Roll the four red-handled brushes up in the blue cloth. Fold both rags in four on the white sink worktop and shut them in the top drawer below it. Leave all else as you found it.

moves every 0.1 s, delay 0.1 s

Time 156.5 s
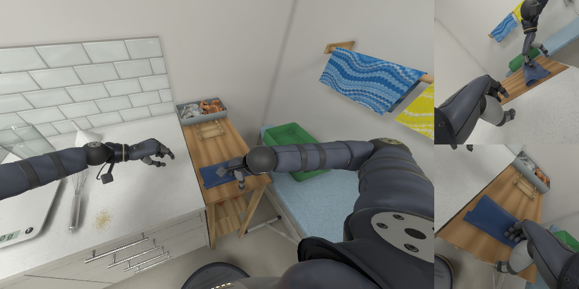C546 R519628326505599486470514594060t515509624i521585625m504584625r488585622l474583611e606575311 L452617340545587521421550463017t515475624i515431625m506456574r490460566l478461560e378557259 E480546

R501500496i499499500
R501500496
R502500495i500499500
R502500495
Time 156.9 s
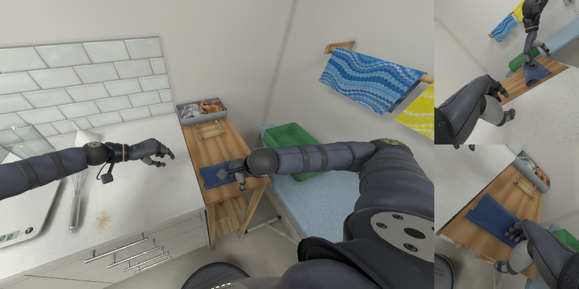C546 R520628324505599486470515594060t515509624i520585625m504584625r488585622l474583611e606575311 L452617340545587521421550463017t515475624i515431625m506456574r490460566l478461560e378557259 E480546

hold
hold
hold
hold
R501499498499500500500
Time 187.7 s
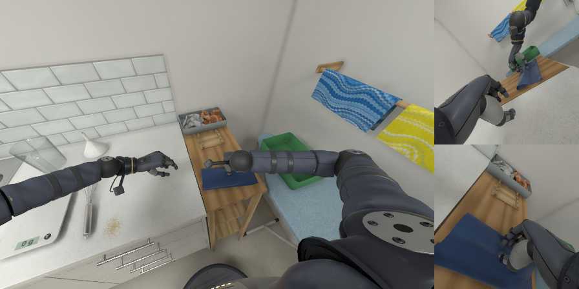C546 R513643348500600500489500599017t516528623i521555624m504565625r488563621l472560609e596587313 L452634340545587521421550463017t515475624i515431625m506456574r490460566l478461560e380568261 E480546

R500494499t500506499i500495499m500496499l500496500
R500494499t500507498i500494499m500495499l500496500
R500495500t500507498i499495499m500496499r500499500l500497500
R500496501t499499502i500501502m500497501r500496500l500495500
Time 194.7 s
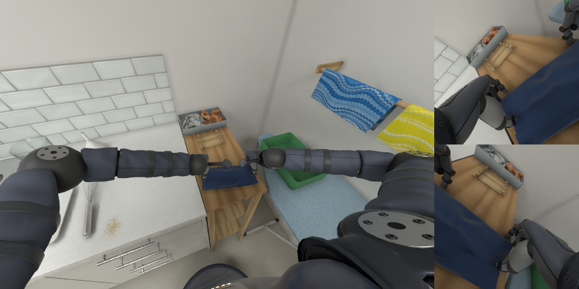C546 R539646354500600500481500598036t515511624i515582626m506544575r490540566l479539559e616574300 L486646348500600500505500400036t515488624i515417625m506456574r490460566l478461560e421562292 E480546

R500501500 L500502500
R500502500
L500501500
L500502500
R500503500 Lt500501500
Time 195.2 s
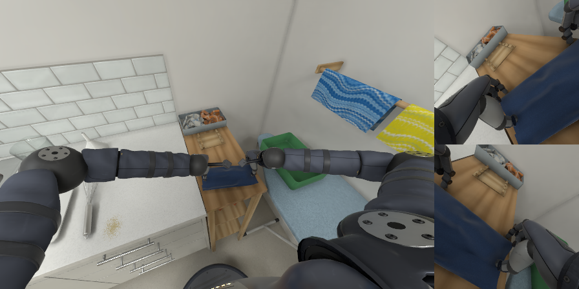C546 R539647354500600500481500598037t515511624i515582626m506544575r490540566l479539559e616575300 L486647348500600500505500400036t515488624i515418625m506456574r490460566l478461560e421563292 E480546

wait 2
Rt501505500i500495500 Lt500495500i500505500
hold
Li500505500
Rt500504500i500495500 Lt500496500i500505500
R501503500t500504500i500495500 Lt500496500i500505500
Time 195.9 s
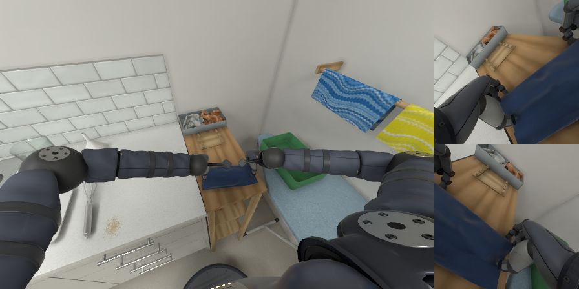C546 R539647354500600500481500598033t515514624i515579626m506544575r490540566l479539559e616575301 L486647348500600500505500400031t515485624i515421625m506456574r490460566l478461560e421563292 E480546

Rt500504500i500495500 Li500505500
Rt500504500i500494500 Lt500496500i500505500
Rt500504500i500494500 Lt500496500i500505500
Rt500505500i500494500 Lt500496500i500505500
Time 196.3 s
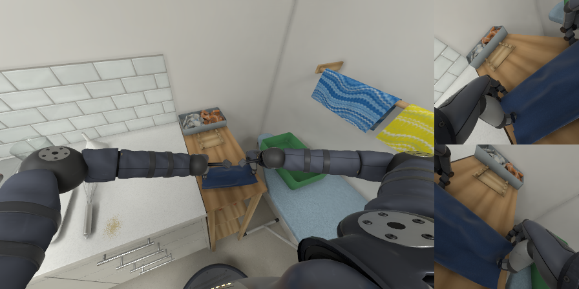C546 R539647354500600501481499598028t515516624i515575626m506544575r490540566l479539559e616575300 L486647348500600500505500400026t515482624i515425625m506456574r490460566l478461560e421563292 E480546

Ri500493500 L500503499t500496500i500505500
Rt500505500i500493500 Lt500496500i500505500
R501503499t500505500i500492499 Lt500496500i500506500
Rt500505500i501491499 Lt500496500i500506500
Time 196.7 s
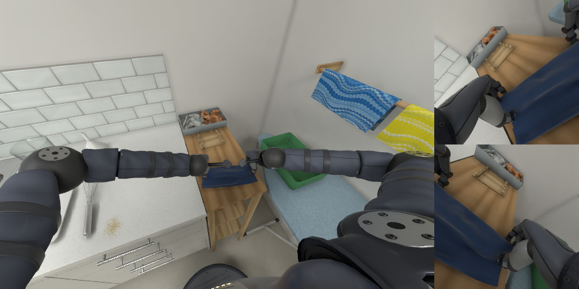C546 R539646354499600501481499598022t515520624i514571626m506544575r490540566l479539559e616575300 L486646348500600501505500400021t515478624i515427626m506456574r490460566l478461560e421563292 E480546

Rt500505500i501492500 Lt500496500i500507499
Rt500505500i501494500 L499503499t500496500i500508499
Rt500505500i501494500 Lt500496500
Rt500505500i501492500 Lt500496500i500505500
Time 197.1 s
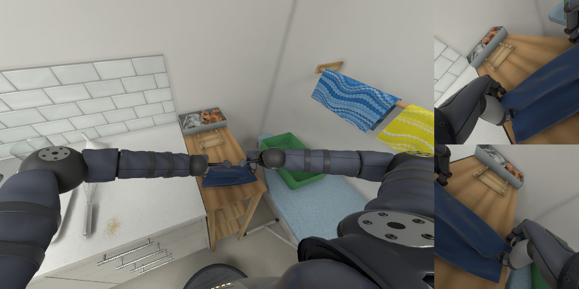C546 R539646354500600501481499598013t515525625i515563626m506544575r490540566l479539559e616575300 L486647348500600501505500400015t515474624i515432625m506456574r490460566l478461560e421563292 E480546

R500504499t500506500 Lt500496500i501505500
Rt500506500i501490499 Lt500495500i501505500
Rt500506500i501489498 L500502500t500495500i501506500
R501505499499500499500t500506499i502489497 Lt499495500i500506500
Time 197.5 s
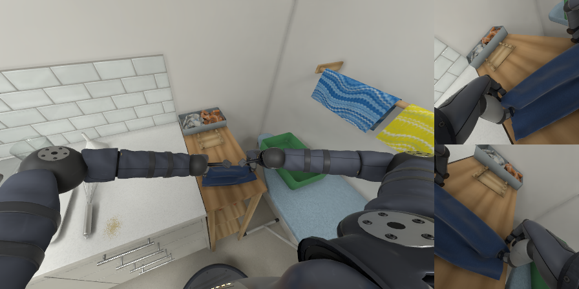C546 R539646355499600501481499598005t515531625i515559627m506544575r490540566l479539559e616575300 L486646348500600500505500400009t516470625i516437626m506456574r490460566l478461560e421563292 E480546

Rt500506500i501492498 L500503499t499495500i500507500
R501504500t500506500 L500503500t500495500i501507500
Rt500504499i500499500 Lt500495500i501509499
R501504501t502518493i503484493m500500498r500500498l500500499 L500504500t500494500i501510498
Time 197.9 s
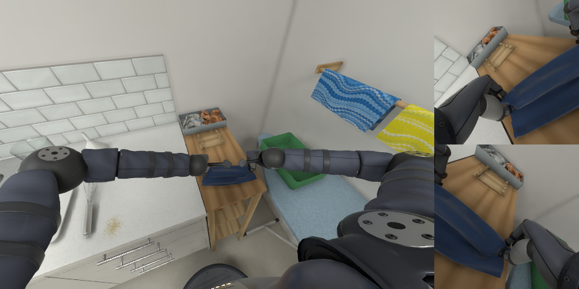C546 R539646354500600501481499598000t515535625i517550625m506544575r490540566l479539559e616575301 L486646348500600501505501400001t515465625i516441627m506456574r490460566l478461560e421563292 E480546

Rt504530486i506471485m500500497r500500497l501500497 Lt500494499i501510497
Rt504536482i507466479m500500497r500500497 Lt500494499i501505499
Rm500500497r500500497l501501497 Lt502482494i503519493m501500498r500500498l501500498
Rm500500497r500500497 Lt504470486i506531485m501500497r500500497
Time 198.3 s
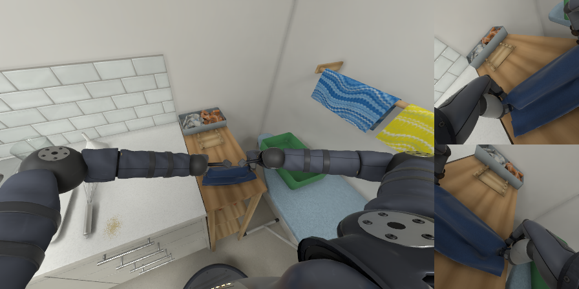C546 R539646354500600500481500598000t515536625i517549625m506544572r490540563l479539557e616575301 L486646348500600500505500400000t515463625i516446626m506456574r490460566l478461560e421563292 E480546

R501504501t504536482i507466479m500500497r500500497l500500498 Lt505463481i505538478m500500497r500500497l501500497
Rm500500497r500500497l500500498 Lm500500497r500500497
Rm500500497l500500498 Lm500500497r500500497l500500498
Rm500500497r500501497l500501498 Lt508464481m500500497r500500497l500500498
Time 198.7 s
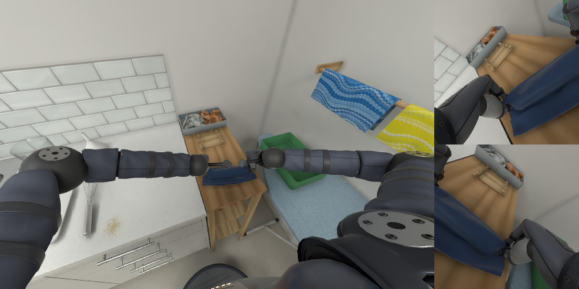C546 R539647354500600500481500598000t515536625i517549625m506544568r490540560l479540554e616575301 L487646348500600500505500400000t511461625i517448626m506456571r490460563l479460557e421563292 E480546

Rm500500497l500501498 Lm500500497r500500497l500500498
R501505501m500500497 Lm500500497r500499497l500499498
Rm500501498r499501499l500501499 L498504501m500500497r500499497l500499498
R501504500 Lm500500497l500499498
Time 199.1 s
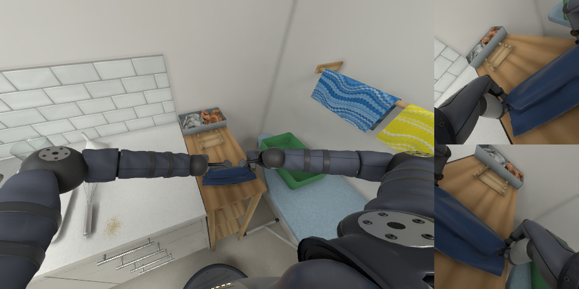C546 R539647354500600501481499598000t515536625i517549625m506544564r491541557l479541552e616575301 L487647348500600500505500400000t511461624i517448626m506456567r490460559l479460554e421563292 E480546

Rm500501499r499502499 Lr500499498l500499498
Lm500499498
Lr499499499l500499499
Lr499499499
Lr500498499
L498503501
R500505501 Lr500499500
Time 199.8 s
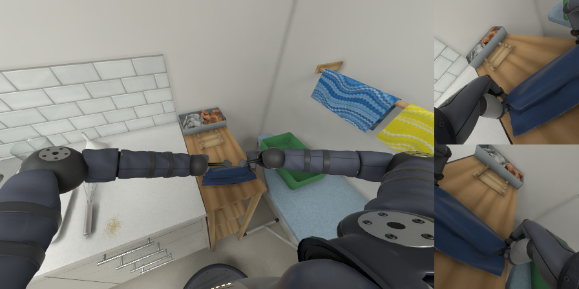C546 R539647354500600501481499598000t515536625i517549625m506545563r490543556l478542551e616575301 L487647348500600500505500400000t511461624i517448626m506455563r490457556l478458551e421563292 E480546

hold
R501504501 L498504501
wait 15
R500502501 L498501501
R500500501 L498499501
R500498502 L498496501500499500500
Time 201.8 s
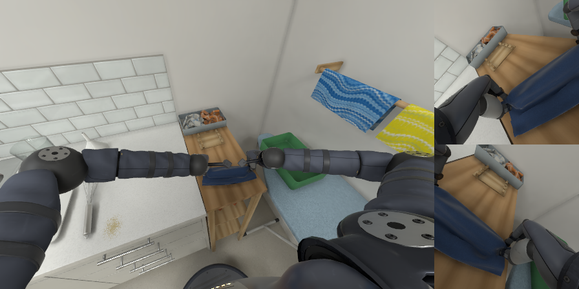C546 R539646354500600500481500598000t515536625i517549625m506545563r490543556l478542551e616575300 L486646348500600500505500400000t510461624i517449626m506455563r490457556l478458551e421562292 E480546

R500495501500499500500 L499494500
R500494500 L500494499
R500494500 L500494499t511465482
R500494501 L499494500t514471486
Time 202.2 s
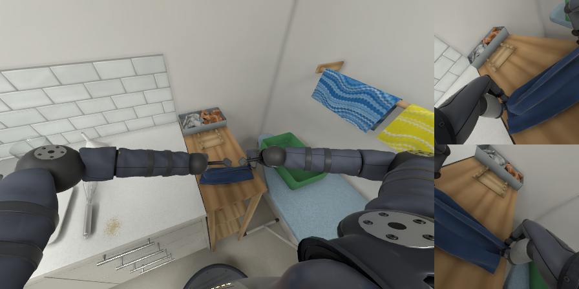C546 R539645354500600500480500598000t515536625i517549625m506545563r490543556l478542551e616574300 L486644347500600500506500400000t504450619i519463620m506455563r490457556l478458551e421562292 E480546

R499494501 L499494501t514475488i504520486
R499494501 L499494500500499500500
R500494501 L500494500
R500494501 L500494500
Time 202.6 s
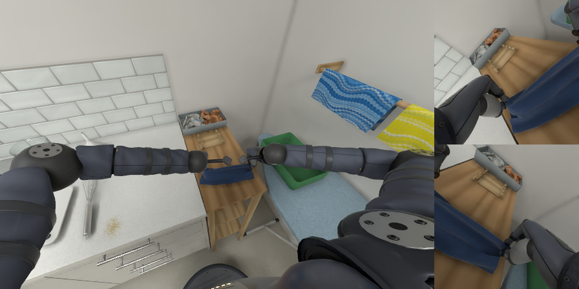C546 R539642355500600500480500598000t515536625i517549625m506545563r490543556l478542551e616573300 L486642348500600500507500400000t504448619i519463620m506455563r490457556l478458551e420560292 E480546

R500495500500499500500 L500494500
R500497500
hold
hold
